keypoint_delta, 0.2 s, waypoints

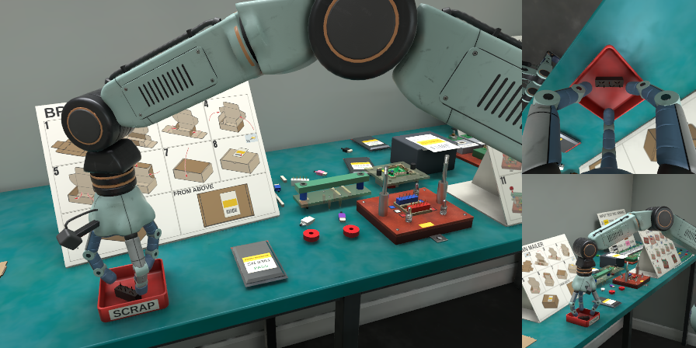R -219 385 523, 0 100 0, -53 0 85, 50, tips 0 -37 147, 31 18 147, -23 13 144. Base. Camera 424, -2 39 92, 100 5 0

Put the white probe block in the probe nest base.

R500459500503500495497500505t500500500i500500500m494503502
